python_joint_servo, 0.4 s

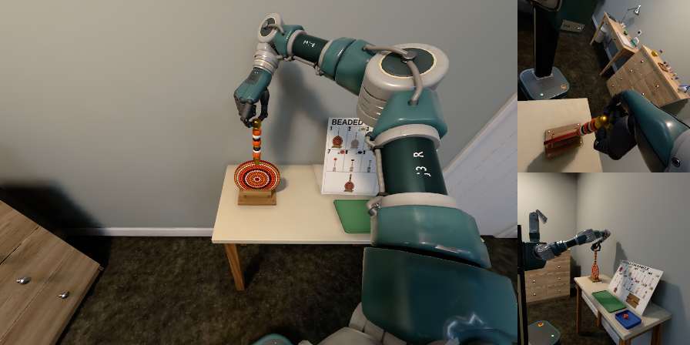R joints -58 143 60 54 -28 104 84, 561 -229 314, -2 -2 -100, -42 91 -1, 10, tips 17 29 106, 18 64 108, 7 44 69, -10 40 62, -21 39 56. Torso joints 527. Base. Head -25 42. Camera 130 -38 555, 67 -31 -67, -42 -91 0
arm.servo_j([-1.018, 2.489, 1.039, 0.945, -0.488, 1.820, 1.468])
arm.gripper.move(0.010)
arm.move_thumb(0.017, 0.029, 0.106)
arm.move_index(0.018, 0.064, 0.108)
arm.move_middle(0.007, 0.044, 0.069)
arm.move_ring(-0.010, 0.040, 0.062)
arm.move_little(-0.021, 0.039, 0.056)
torso.move(0.527)
base.move(0.000, 0.000, 0.000)
head.move(-0.437, 0.732)

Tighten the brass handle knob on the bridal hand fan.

arm.servo_j([-0.741, 2.280, 0.814, 1.376, -0.571, 1.216, 2.214])
arm.gripper.move(0.000)
arm.move_thumb(0.018, 0.036, 0.104)
arm.move_index(0.019, 0.053, 0.104)
arm.move_middle(0.007, 0.044, 0.065)
arm.move_ring(-0.010, 0.040, 0.059)
arm.move_little(-0.021, 0.039, 0.053)
head.move(-0.435, 0.733)
